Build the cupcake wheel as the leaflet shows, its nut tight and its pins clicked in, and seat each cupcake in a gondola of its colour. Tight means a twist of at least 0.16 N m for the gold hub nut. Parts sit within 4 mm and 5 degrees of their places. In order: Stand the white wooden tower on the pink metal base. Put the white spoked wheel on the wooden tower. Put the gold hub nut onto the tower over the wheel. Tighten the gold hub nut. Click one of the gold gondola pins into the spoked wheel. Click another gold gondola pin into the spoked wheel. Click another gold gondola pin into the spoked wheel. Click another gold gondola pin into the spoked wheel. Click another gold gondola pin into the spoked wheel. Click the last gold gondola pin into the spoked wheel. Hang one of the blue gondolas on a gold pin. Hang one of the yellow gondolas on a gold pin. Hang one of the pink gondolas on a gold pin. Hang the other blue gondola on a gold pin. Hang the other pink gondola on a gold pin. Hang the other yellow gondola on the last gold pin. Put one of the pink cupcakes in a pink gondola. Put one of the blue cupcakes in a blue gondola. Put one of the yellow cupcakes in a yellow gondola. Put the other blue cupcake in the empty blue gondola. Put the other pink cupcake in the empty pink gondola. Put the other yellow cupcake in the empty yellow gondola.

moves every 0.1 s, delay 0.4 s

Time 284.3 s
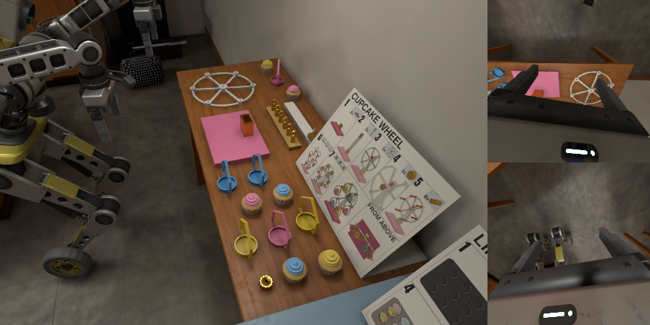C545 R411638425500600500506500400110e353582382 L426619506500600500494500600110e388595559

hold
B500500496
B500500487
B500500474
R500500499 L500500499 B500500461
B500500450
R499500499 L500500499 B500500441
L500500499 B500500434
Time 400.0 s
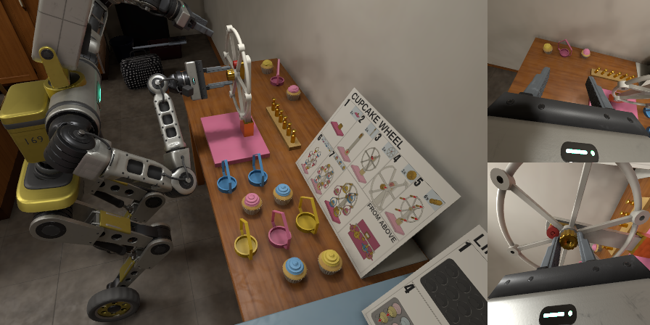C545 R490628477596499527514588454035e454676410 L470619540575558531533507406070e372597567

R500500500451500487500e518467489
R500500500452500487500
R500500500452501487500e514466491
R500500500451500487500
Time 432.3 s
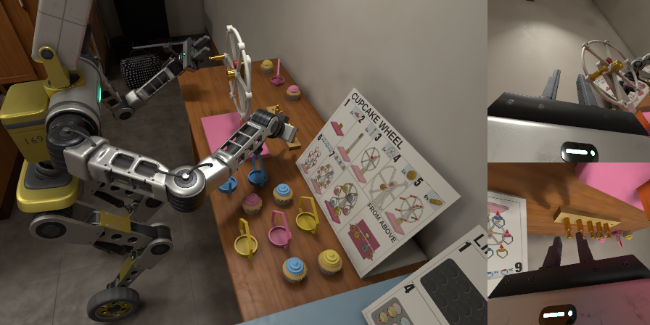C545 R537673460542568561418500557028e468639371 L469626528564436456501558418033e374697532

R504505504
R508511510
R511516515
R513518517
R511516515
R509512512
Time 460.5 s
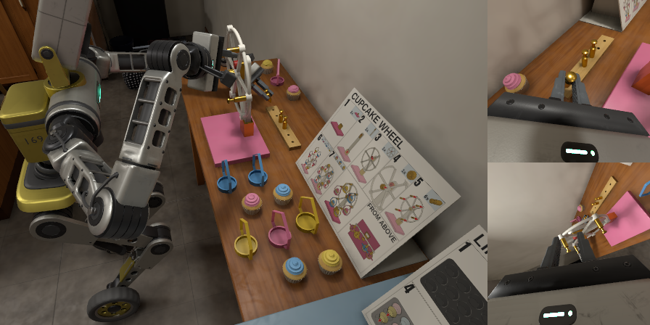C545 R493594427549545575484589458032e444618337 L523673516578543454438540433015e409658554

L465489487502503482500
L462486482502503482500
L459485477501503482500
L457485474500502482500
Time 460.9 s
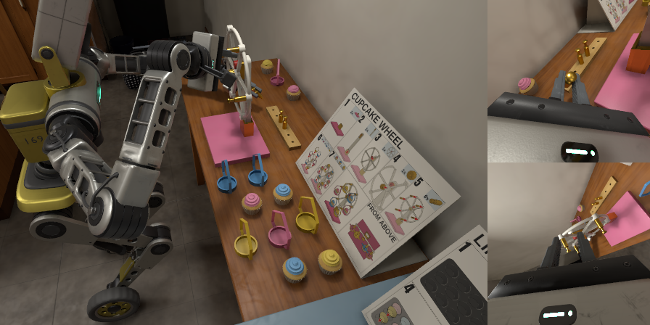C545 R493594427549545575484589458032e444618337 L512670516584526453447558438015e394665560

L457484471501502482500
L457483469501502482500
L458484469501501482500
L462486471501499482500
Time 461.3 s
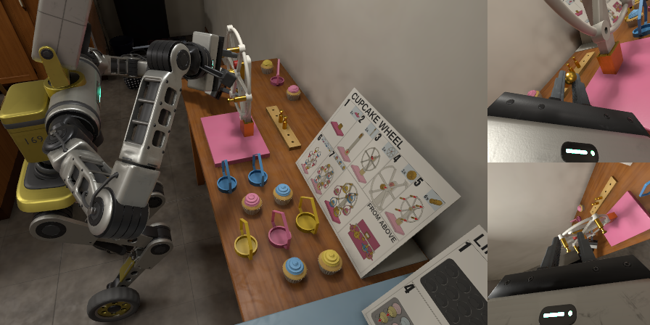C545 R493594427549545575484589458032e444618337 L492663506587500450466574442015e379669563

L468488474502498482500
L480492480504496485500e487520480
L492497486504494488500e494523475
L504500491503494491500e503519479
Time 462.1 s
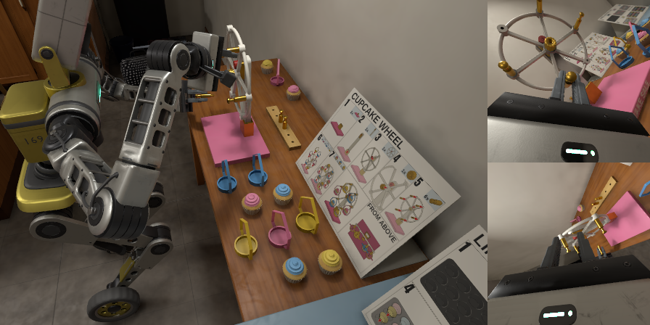C545 R493594427549545575484589458032e444618337 L468654487581465453506585448015e363689546

L509500503e508499501
L504501502500500500500e503500501
Re498497499 Le502500500
L501500500
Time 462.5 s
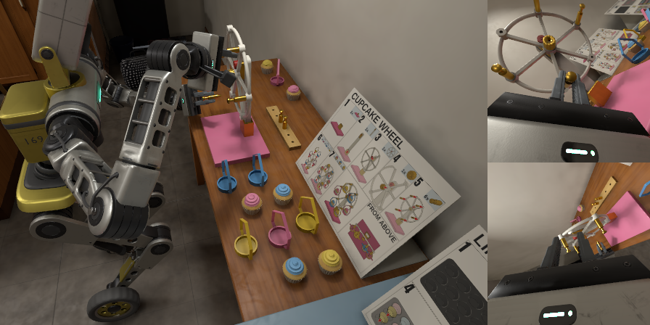C545 R493594427549545575484589458032e444618337 L477655487582462456514586452015e370690545

hold
hold
hold
L503500501500501500500
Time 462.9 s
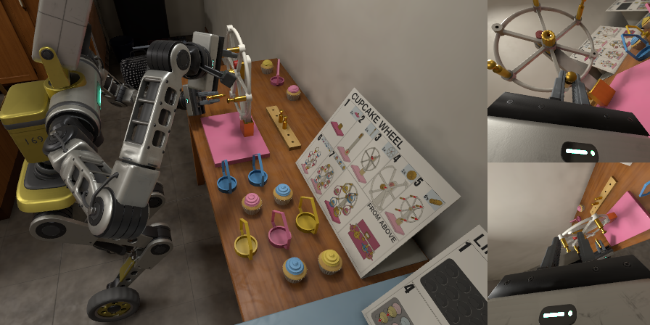C545 R493594427549545575484589457032e444617337 L478655488582462456515586452015e371690545

L507500502
L508500503500501500500
L508500502500501500500
L507500502
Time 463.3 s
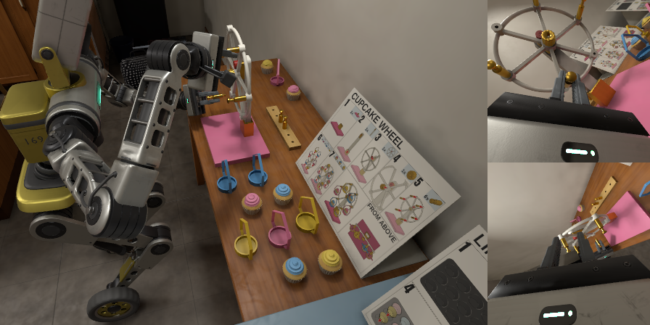C545 R493594427549545575484589458032e444617337 L479655488581462456514586451015e372689546

L507501502
L506500503500501500500
L505500502
L505500502
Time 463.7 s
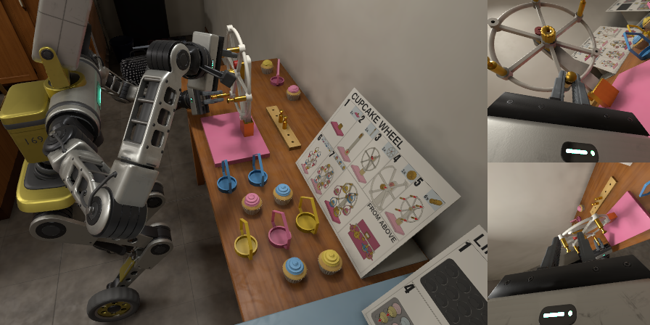C545 R493594427549545575484589458032e444617337 L482655489581462455514586451015e375687548

L505500502
R501501500
hold
hold
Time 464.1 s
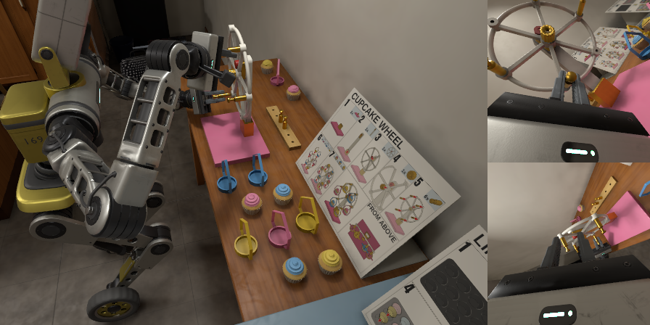C545 R493594427549545575484589458032e444617337 L483655489580462454513586451015e377685550

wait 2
L504501502
hold
L503500502
L503499502
L504499501
hold
L503499500
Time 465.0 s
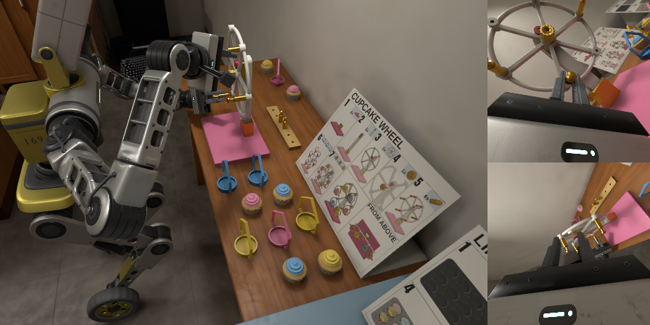C545 R493594427549545575484589458032e444617337 L483655489580462454513586451015e377684550

L503500500
L503501500
hold
L503502501500500501500
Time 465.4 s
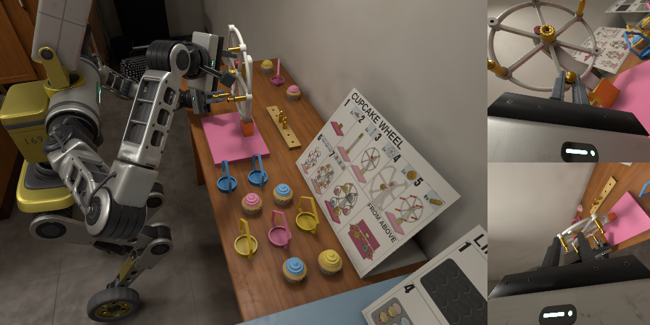C545 R493594427549545575484589458032e444617337 L483655489580462454513586451015e377685550

hold
L503503502
hold
L503502503
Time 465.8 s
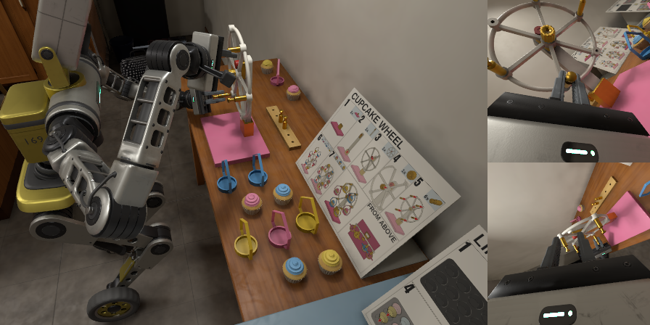C545 R493594427549545575484589458032e444617337 L483655489580461454513586451015e377685550

hold
L503501503
L503500504
L503499503
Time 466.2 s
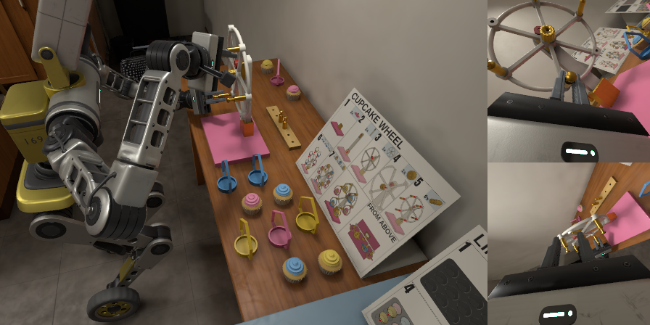C545 R493594427549545575484589458032e444617337 L483655489580461454513586451015e377684550

hold
hold
L501500501
L502500501
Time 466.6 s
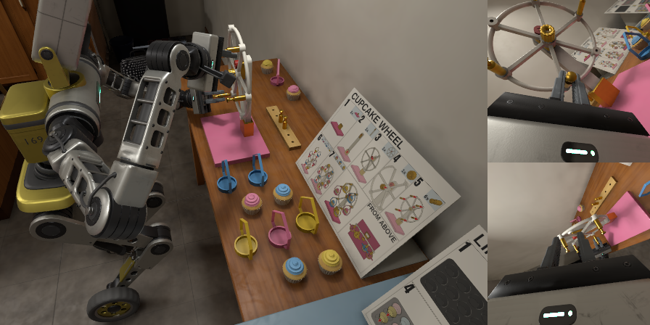C545 R493594427549545575484589458032e444617337 L483655490580462454512586451015e377684551

L503500501500499500500
hold
L503500502
hold
hold
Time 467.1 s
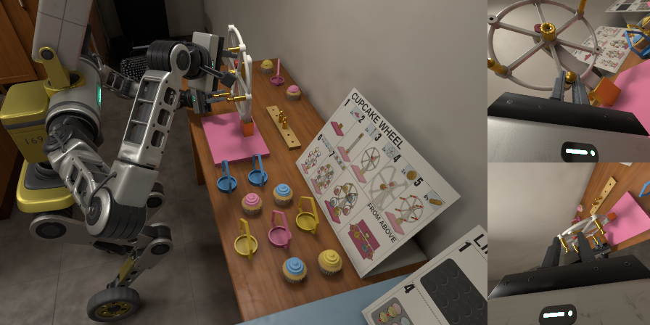C545 R493594427549545575484589458032e444617337 L484655490580462454513586451015e377685550

L503500501
hold
L503500502
L504500502500499501500
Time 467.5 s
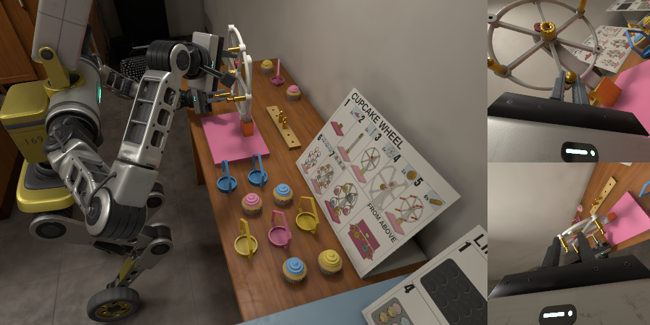C545 R493594427549545575484589458032e444617337 L484655490580462454513586451015e377684550

hold
hold
L504501502500499500500
L500500500500500500500
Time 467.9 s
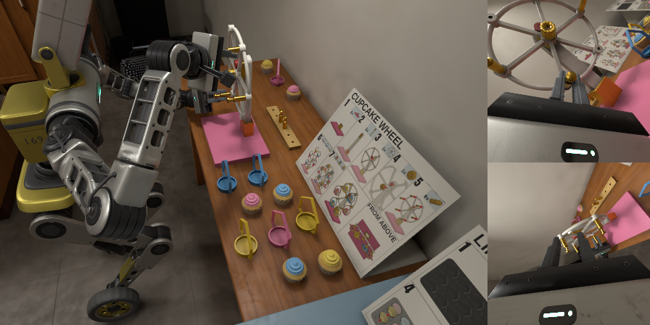C545 R493594427549545575484589458032e444617337 L484655490581463454512586451015e378684550

L500500500
hold
hold
hold
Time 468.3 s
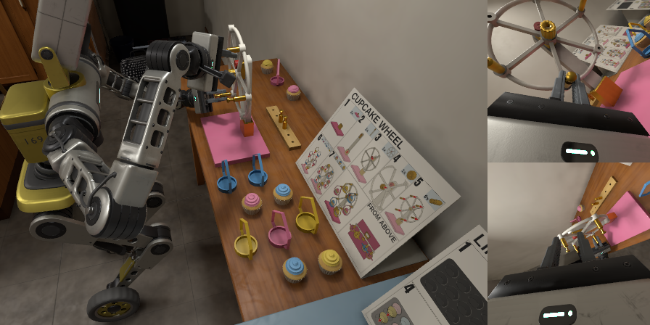C545 R493594427549545575484589458032e444617337 L484655490581462454512586451015e377685550

L504500501
L507499502
L508499502
L508499503
L506499502500500499500
hold
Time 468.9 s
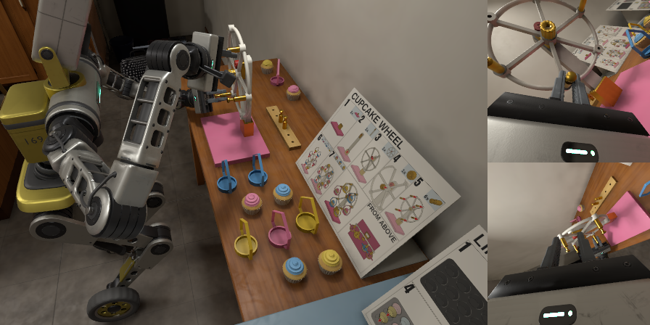C545 R493594427549545575484589458032e444617337 L485655490581463454512586451015e378684550

hold
L503499500500498500500
L501500499
L501500498500498500500
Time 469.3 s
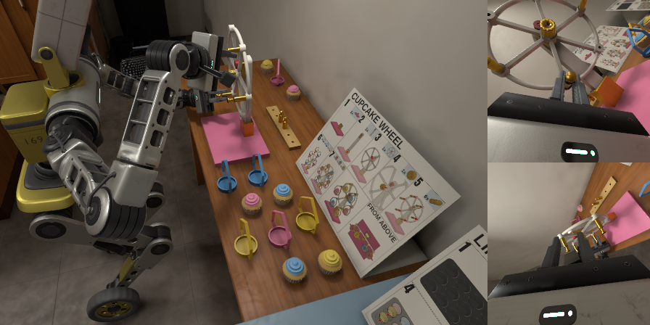C545 R493594427549545575484589458032e444617337 L486655490580462454512586451015e379683551

L500500498500499499518
hold
hold
hold
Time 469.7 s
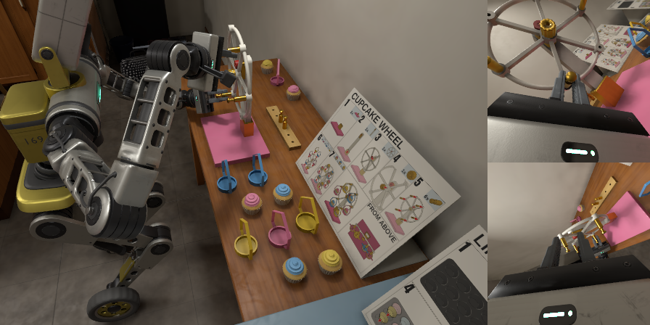C545 R493594427549545575484589458032e444617337 L485655490581462456513586451015e378685549

hold
hold
L499500500
L495501501
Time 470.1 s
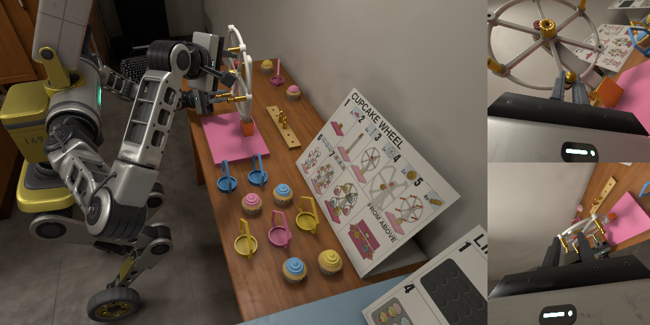C545 R493594427549545575484589458032e444617337 L485655490581461455514586451033e378686549

L489503502
L483504502
L478506504
L473506507499500501500
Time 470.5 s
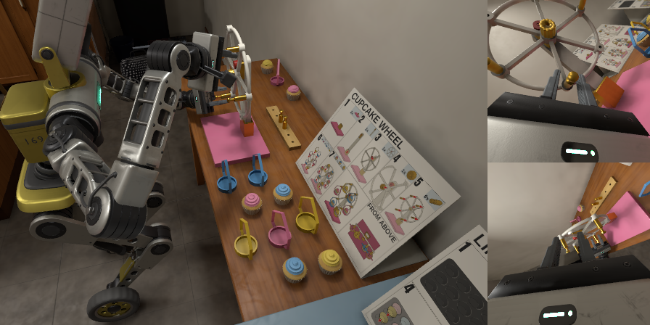C545 R493594427549545575484589458032e444617337 L484655490581461455514586451033e378686549

L471505511498502501500
L469504520496505502500
L467501530494508504500
L469496537493509505500
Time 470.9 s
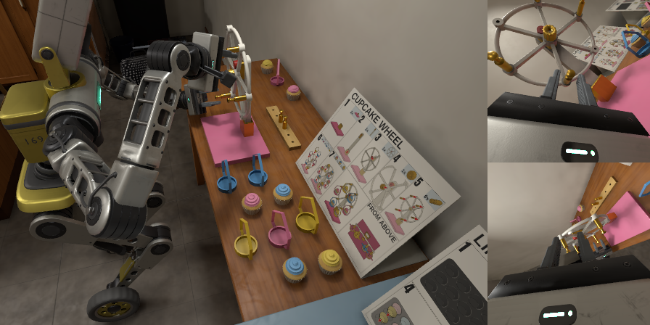C545 R493594427549545575484589458032e444617337 L473657492581462456513586450033e368684552

L472492541492510505500
L475489542492510504500
L478486541493509504500
L482486537493508504500
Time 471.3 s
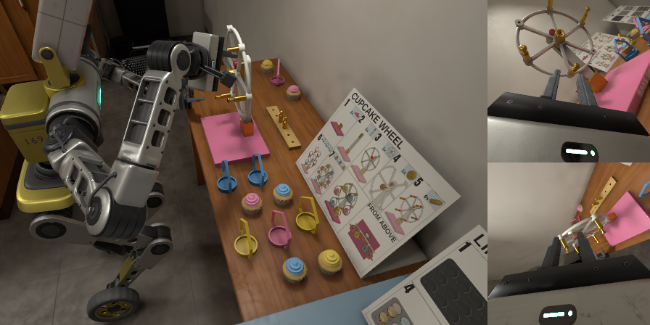C545 R493594427549545575484589458032e444617337 L461658504579463451503582443033e357663566

L485488533494507503500
L488490527496505502500
L491492521497504501500
L494494514497503501500
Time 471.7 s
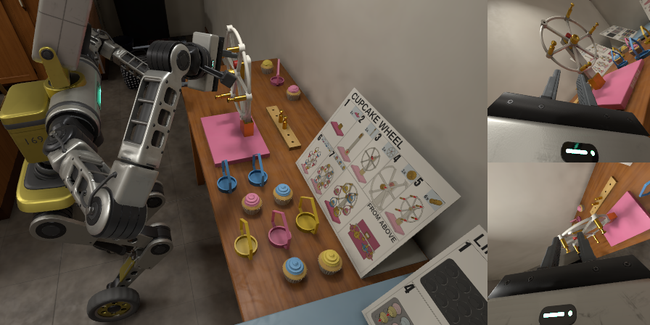C545 R493594427549545575484589458032e444617337 L451652522574462444489575435033e350639573

L497497509
L499498504
hold
L500500500
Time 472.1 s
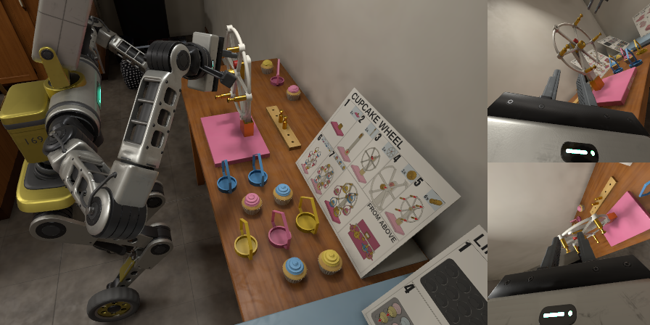C545 R493594427549545575484589458032e444617337 L446648531571461441483571432033e348630573

hold
B500500499
B501500490
B502500473
R500500499 B503500456
R500500498 L501500499 B504500445
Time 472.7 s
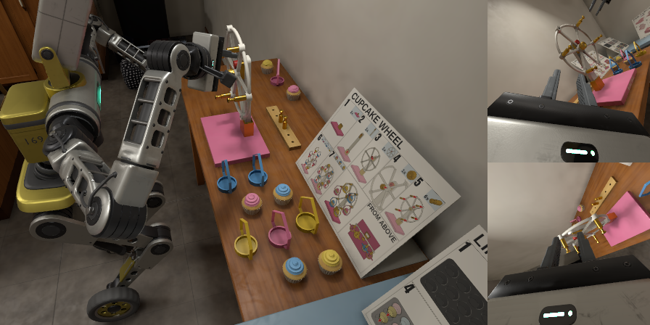C545 R493594427549545575484589458032e444617337 L446648532571461441483571432033e348629573

B504500441
B504500444
B503500455
B502500471
